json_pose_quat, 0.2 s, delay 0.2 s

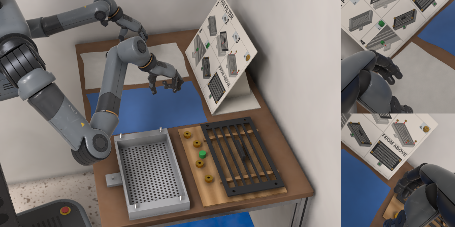R 527 -151 174, -1 0 -100, 99 -15 -1, 52, tips 17 12 124, 27 80 125, 6 81 124, -13 40 67. L 563 234 110, -1 1 -100, -93 37 1, 53, tips 17 -12 124, 27 -81 124, 6 -81 125, -16 -80 121. Base. Camera -52 -1447 1307, 32 68 -66, 90 -43 -1
{"right": {"position": [0.527, -0.151, 0.174], "rotation": [0.004, -0.760, -0.650, 0.002], "gripper": 0.052, "thumb": [0.017, 0.012, 0.124], "index": [0.027, 0.080, 0.125], "middle": [0.006, 0.081, 0.124], "ring": [-0.013, 0.040, 0.067]}, "left": {"position": [0.563, 0.234, 0.110], "rotation": [0.001, 0.562, -0.827, -0.008], "gripper": 0.053, "thumb": [0.017, -0.012, 0.124], "index": [0.027, -0.081, 0.124], "middle": [0.006, -0.081, 0.125], "ring": [-0.016, -0.080, 0.121]}, "base": [0.000, 0.000, 0.000]}

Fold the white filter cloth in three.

{"right": {"position": [0.567, -0.036, 0.136], "rotation": [0.005, -0.759, -0.651, -0.002], "gripper": 0.050, "thumb": [0.017, 0.014, 0.123], "index": [0.026, 0.080, 0.124], "middle": [0.006, 0.080, 0.124], "ring": [-0.013, 0.040, 0.066]}, "left": {"position": [0.606, 0.262, 0.102], "rotation": [-0.001, 0.562, -0.827, -0.007], "gripper": 0.050, "thumb": [0.017, -0.013, 0.124], "index": [0.027, -0.081, 0.125], "middle": [0.006, -0.080, 0.125]}}
